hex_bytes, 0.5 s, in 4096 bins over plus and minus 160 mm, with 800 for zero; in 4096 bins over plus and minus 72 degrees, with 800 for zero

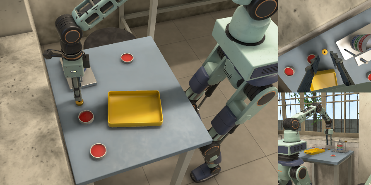R -177 848 688, -1 100 0, -15 0 99, 45. Base. Camera 929, 4 78 63, 100 -5 0

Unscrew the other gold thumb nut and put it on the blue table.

85CA513737FF802DBAA7A800800800
